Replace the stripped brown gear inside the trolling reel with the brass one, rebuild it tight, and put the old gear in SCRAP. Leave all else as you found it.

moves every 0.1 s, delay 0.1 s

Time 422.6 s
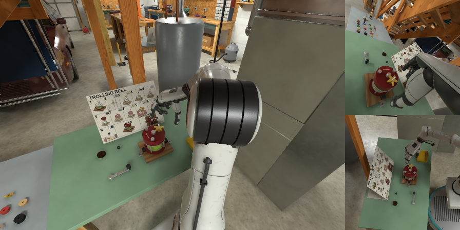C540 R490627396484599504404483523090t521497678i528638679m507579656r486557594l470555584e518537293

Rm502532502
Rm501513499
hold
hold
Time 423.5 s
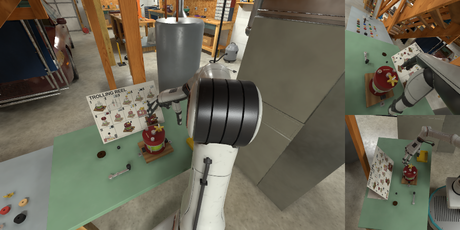C540 R490627396484599504404483523136t521485675i534649677m509649678r486557594l470555584e518537293

R497486497t500509502i500494501m500497500
R491489493500499499500t500515502i500488501m500492500
R487494488t500516501i500486501m500488500
R484498485499498499500t500512500i500488500m500488500
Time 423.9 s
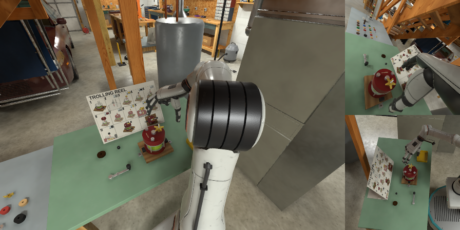C540 R488621394484599504404484523129t521493677i534641678m509645678r486557594l470555584e518536290

R484500485499498498500t500511500i500489500m500488500
R484504486t500513500i500489500m500488500
R484507486500499499500t500513500i500489500m500488500
R486510486500498499500t500510500i500489500m500488500
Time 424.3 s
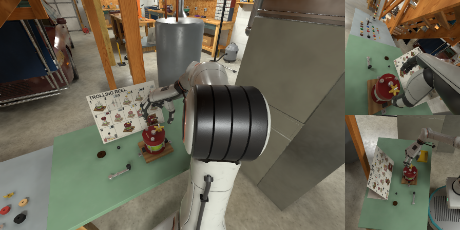C540 R481622388487599503403486521095t521510677i534625678m509629678r486557594l470555584e516535285

R487511487t500509500i500489500m500488500
R487513488500499499500t500509500i500488500m500488500
R488514488500499499500t500508500i500488500m500488500
R488513489500498499500t500509500i500488500m500488500
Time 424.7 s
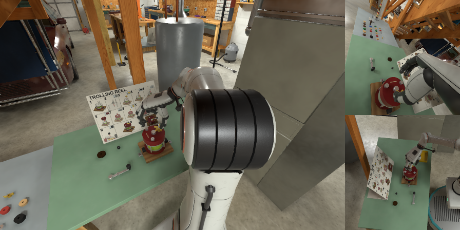C540 R475627383489599502402489519067t521523677i534610678m509613678r486557594l470555584e515534281

R488513489t500509500i500488500m500488500
R487514488499499499500t500510500i500494500m500489500
R488514488499499499500t500503500i500495500m500495500
R487513489500498499500t500504500i500498500m500497500
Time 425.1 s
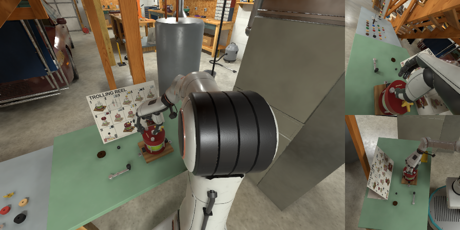C540 R469633378491600501402491517040t521534677i534596678m509597678r486557594l470555584e515534280

R488513489t500501500i500498500
R488513489500499499500t501507499i500496499m500496499r500501498l500500498
R488514488500499499500t500502500i500499500m500499500r500501500l500500501
R487513488500498499500i500501500l500500501
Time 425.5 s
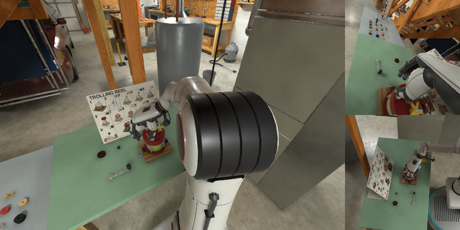C540 R464640373493600501401493515033t521538677i534592678m509593678r486557594l470556584e514534279

R488513488r500500501
R488513489500499499500
R488513488500499499500
R488513488500499499500
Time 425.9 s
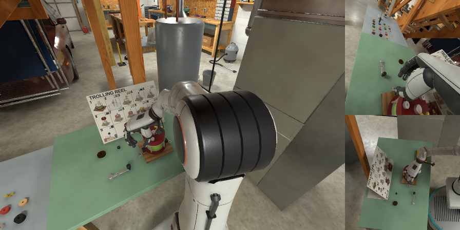C540 R458646368495600500401495512033t521539677i534593678m509593678r486558594l469555585e514534279

R488514489500498499500
R488514489
R488513489501499499500
R488513488500499499500
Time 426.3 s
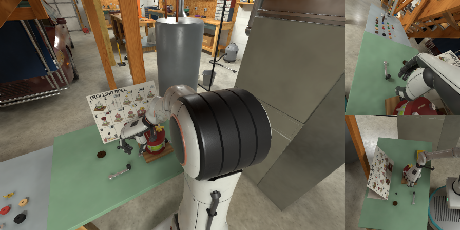C540 R453653363497600500401497510033t521539677i534593678m509593678r486558594l469555585e513534280

R487513488500499499500
R488513489
R488514488500498500500
R490512489500498500500
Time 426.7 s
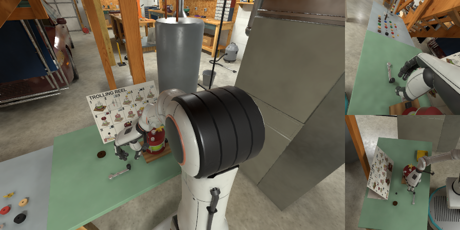C540 R447659358500600500400500509033t521539677i534593678m509593678r486558594l469555585e512534281

R491510491500499499500
R495505495
hold
hold
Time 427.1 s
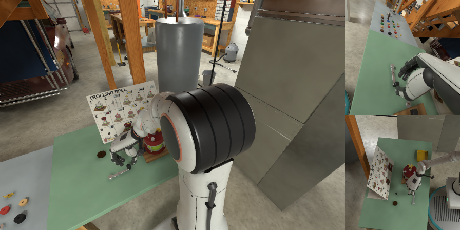C540 R443663354502600500400502507033t521539677i534593678m509593678r486558594l469555585e510535283

hold
hold
R501506500500498501500
R501513500500496501500
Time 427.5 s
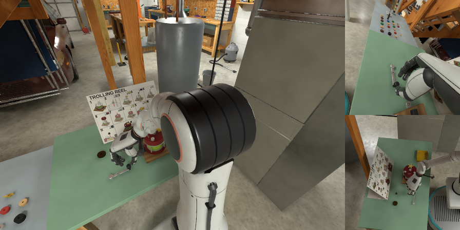C540 R443663354501600500400501507033t521539677i534593678m509593678r486558594l469555585e510535283

R501517500
R500518500
R501514499
R501508499t500504500i500497500m500497500
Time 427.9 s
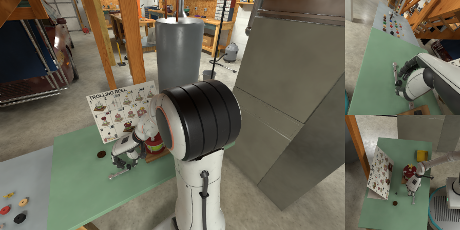C540 R443670354501600500400501503033t521539677i534593678m509593678r486558594l469555585e508536289

R501504500t500506500i500495500m500495500
Rt500506500i500495500m500495500
Rt500505500i500495500m500495500
Rt500505500i500495500m500495500
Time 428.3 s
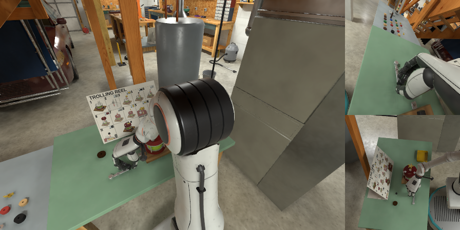C540 R443673354500600500400500503023t521545677i534589678m509589678r486558594l469555585e507536291

Rt500505500i500495500m500495500
Rt500505500i500494500m500495500
Rt500500499i500494500m500500499
Rt500505498i500498499m500498498
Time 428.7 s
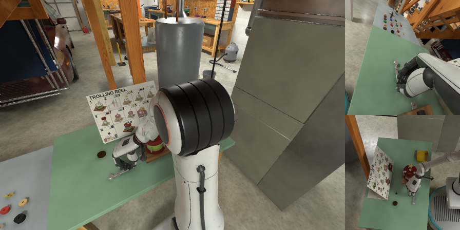C540 R443673354500600500400500503014t521548677i534583679m509584679r486558594l469555585e507536291

Rt501513496i499497498m500495497r500500497l501500497
Rt501517496i499496498m500493498r500500496l501501496
Rt501515496r500500496
Rt501513496i498494498r500500496l501501496
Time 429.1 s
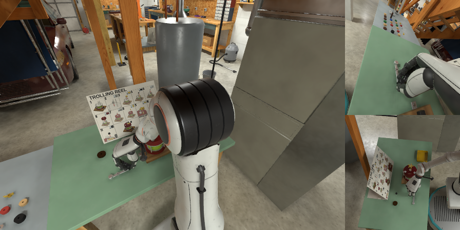C540 R443673354500600500400500503012t522550677i534582678m509584678r486558591l470556582e507536291

R500498500r500500496
R500492500t501513496i498493498m499492497r500500496l501501497
R501483500r500501496l500501497
R504473502
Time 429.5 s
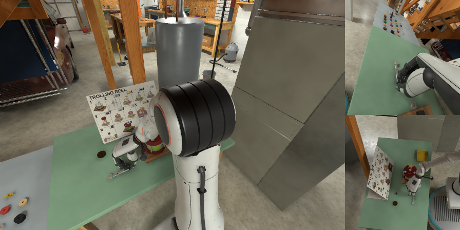C540 R443672354500600500400500503012t522550677i533583678m509584678r486558587l470557578e507536289

R508466506t501514496i499492497r499501496l500501497
R515464513500500501500t501516495m500491496r499501496l500501497
R522463519499499501500t501518494i498491496
R526462522i498491497r500502498l500501498
